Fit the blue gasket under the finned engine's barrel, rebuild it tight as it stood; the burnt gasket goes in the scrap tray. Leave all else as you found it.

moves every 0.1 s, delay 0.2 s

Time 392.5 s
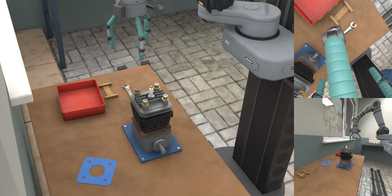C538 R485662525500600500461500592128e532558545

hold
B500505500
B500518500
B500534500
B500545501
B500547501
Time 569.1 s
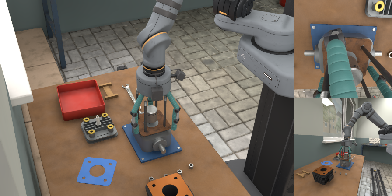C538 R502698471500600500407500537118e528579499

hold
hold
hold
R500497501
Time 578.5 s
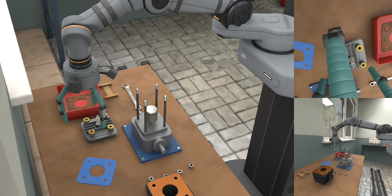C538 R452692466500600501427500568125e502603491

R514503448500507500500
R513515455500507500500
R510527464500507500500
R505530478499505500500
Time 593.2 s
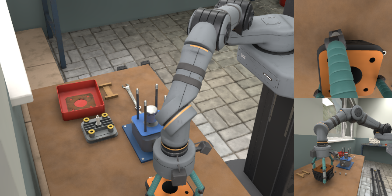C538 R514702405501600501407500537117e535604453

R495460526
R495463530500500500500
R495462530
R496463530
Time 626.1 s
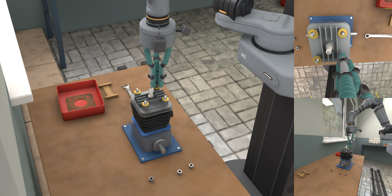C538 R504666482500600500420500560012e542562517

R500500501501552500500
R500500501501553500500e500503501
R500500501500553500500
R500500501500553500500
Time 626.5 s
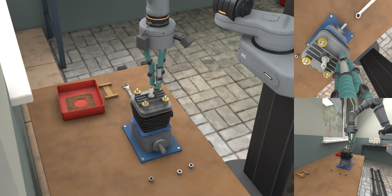C538 R504666482500600500488500599012e542563517

R500500501500553500500
R500500501501553500500
R500500501501553500500
R500500501501553501500
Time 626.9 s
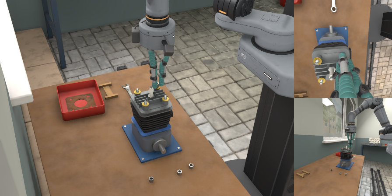C538 R504666482500600500563500578012e542563517

R500500501500553501500
R500500501500553500500
R500500501501553500500
R500500501501553500500
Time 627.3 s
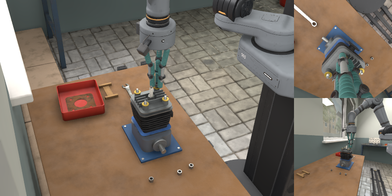C538 R504666482500600499600500508012e542562516

R500500501500541500500
R500500501500519500500
hold
hold
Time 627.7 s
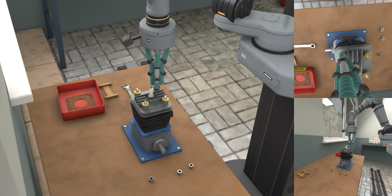C538 R504666482500600500583500445012e542561516

R500500501501500500510
R500500501501500500509
hold
hold
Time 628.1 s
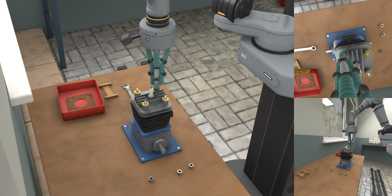C538 R504666482500600500582500443013e542562516

R500500499500496500500
R500500499500477500500
R500500499499457500500
R500500500499449500500e500503504
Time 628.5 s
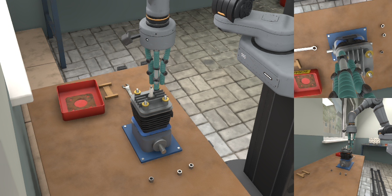C538 R504666482500600500586500449021e542562516

R500500500500447500500
R500500500500447500500
R500500499500447499500
R500500500500447499500
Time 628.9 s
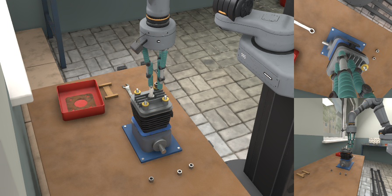C538 R504666482500600500597500524021e542562516

R500500500500447500500
R500500501500447500500
R500500500500447500500
R500500500500448499500
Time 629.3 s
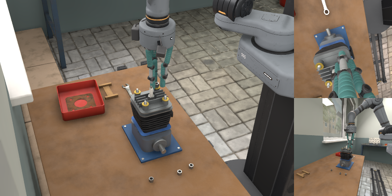C538 R504666482500600500550500587021e542562516

R500500500500448499500
R499500500499447500500
R500500500499447500500
R500500500500447500500
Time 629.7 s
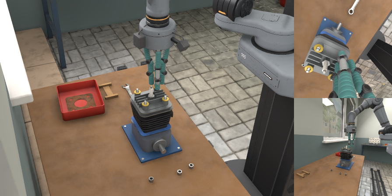C538 R504666482500600500472500596021e542562517

R500500500501447500500
R500500500500447499500e499504502
R500500500500447499500
R500500501500448500500
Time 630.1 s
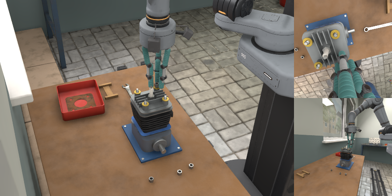C538 R504666482500600500411500546021e542563517

R500500499500448500500
R500500499500447500500
R500500500500447500500
R500500501500447500500
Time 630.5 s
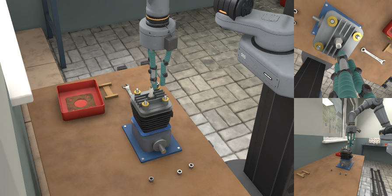C538 R504666482500600500405500469021e542563517

R500500500500447500500
R500500500500447500500
R500500500500451500500
R500500500500470500500
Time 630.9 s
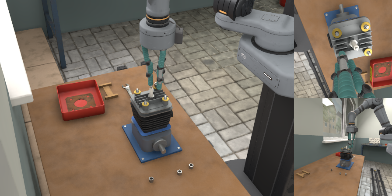C538 R504666482500600500457500410021e542563517

R500500500500490500500
hold
R500500500501500500479
hold
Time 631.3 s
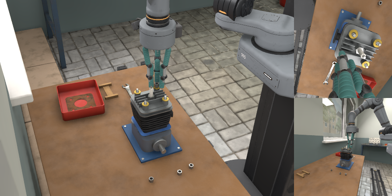C538 R504666482500600500493500400021e542563517

hold
hold
hold
hold
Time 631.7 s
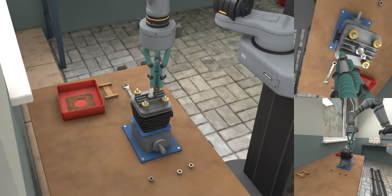C538 R504666482500600500493500400013e542563517

R500500501500504500500
R500500501500523500500
R500500501500542500500
R500500501500551500500
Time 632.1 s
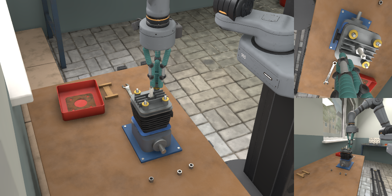C538 R504666482500600500486500401012e542563517

R500500501500553500500e500502502
R500500501500553500500
R500500501500553500500
R500500501500553500500
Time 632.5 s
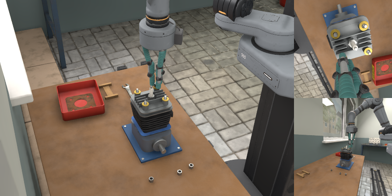C538 R504666482500600500421500438012e542563517

R500500501500553500500
R500500501500553500500
R500500501501553500500
R500500501501552500500
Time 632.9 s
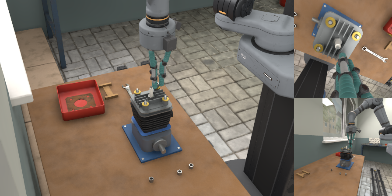C538 R504666482500600500401500514012e542563517

R500500501500552500500e500501502
R500500501500553500500
R500500501500553501500
R500500501501553501500
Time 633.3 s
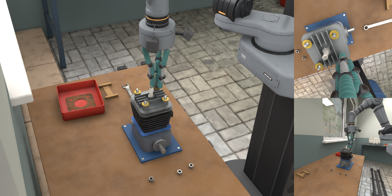C538 R504666482500600500441500581012e542563517

R500500501501553500500
R500500501500553500500
R500500501500553500500
R500500501500553500500e500502502
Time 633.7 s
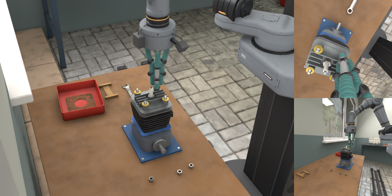C538 R504666482500600500518500598012e542562516

R500500501500553500500
R500500501500553500500
R500500501501553500500
R500500501501552500500
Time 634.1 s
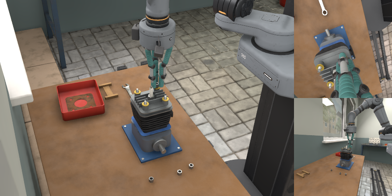C538 R504666482500600499583500555012e542563517

R500500501501553500500
R500500501501553500500
R500500501501549500500
R500500501501530500500
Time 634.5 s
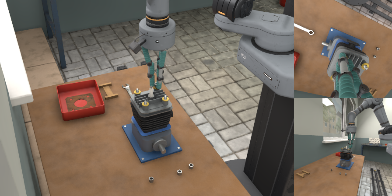C538 R504666482500600500598500478012e542562516

R500500501501511500500
hold
hold
R500500501500499500510
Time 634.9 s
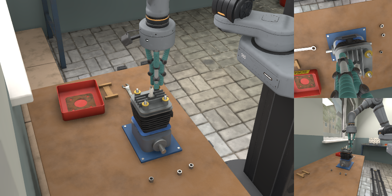C538 R504666482500600500582500443012e542562516

R500500501500499500509
hold
hold
R500500499500496500500
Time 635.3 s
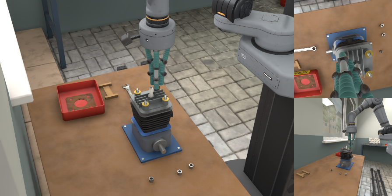C538 R504666482500600500583500444021e542562516

R500499499500477500500
R500499499500458500500
R500500500500449500500
R500501500500447500500
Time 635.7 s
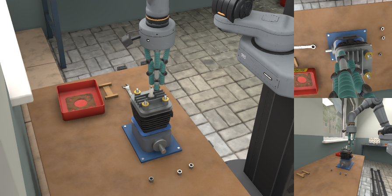C538 R504666482500600500594500465021e542562516

R500500500500447500500e500503503
R500500500500447500500
R500500501499447499500
R500500500499447499500
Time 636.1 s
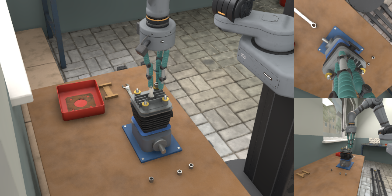C538 R504666482500600500590500543021e542563516

R500500499500447500500
R500500500500447500500
R500500500500448500500
R500500500500448500500
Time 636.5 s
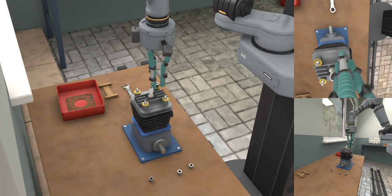C538 R504666482500600500531500595021e542562516

R500500500500447499500
R500500500500447499500
R500500500500447500500
R500500500500447500500
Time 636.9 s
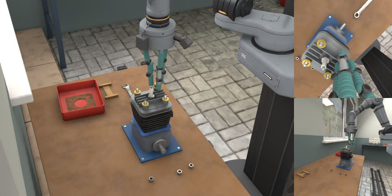C538 R504666482500600500454500589021e542562516

R500500500500447500500
R500500500500448499500
R500500500500448499500
R500500500500447500500
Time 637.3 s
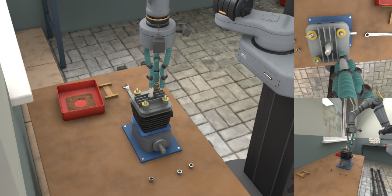C538 R504666482500600500404500528021e542562516

R500500500500447500500e501503502
R500500500500447500500
R500500501500447500500
R500500500500447500500
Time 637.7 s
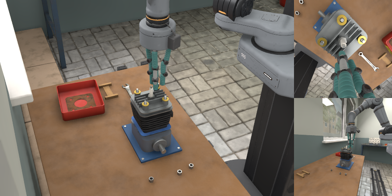C538 R504666482500600500413500450021e542563517

R500500500500447500500
R500500500500451500500
R500500500500470500500
R500500500500490500500
